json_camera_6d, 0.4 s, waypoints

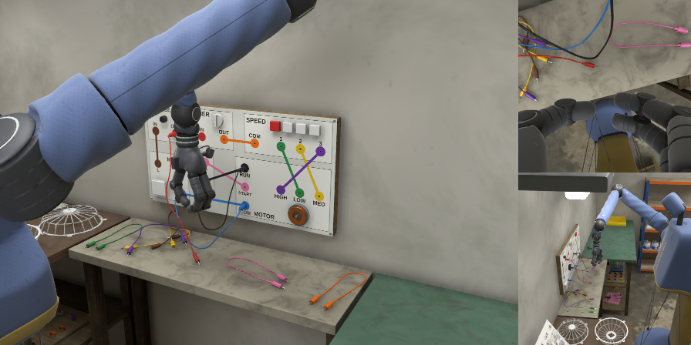R -186 97 1422, 1 95 30, 67 21 -71, 21, tips 0 -22 158, 15 21 160, -15 21 160. Base. Camera 1526, -1 -96 -29
{"arm": {"position": [-0.186, 0.097, 1.422], "rotation": [0.739, -0.208, 0.641, 0.673, 0.213, -0.708], "gripper": 0.021, "thumb": [0.000, -0.022, 0.158], "index": [0.015, 0.021, 0.160], "middle": [-0.015, 0.021, 0.160]}, "base": [0.000, 0.000, 0.000]}

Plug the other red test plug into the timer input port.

{"arm": {"position": [-0.189, 0.128, 1.454], "rotation": [0.053, -0.300, 0.952, 0.999, 0.003, -0.054], "gripper": 0.021, "thumb": [0.000, -0.023, 0.159], "index": [0.015, 0.021, 0.161], "middle": [-0.015, 0.021, 0.160]}, "base": [0.000, 0.000, 0.000]}
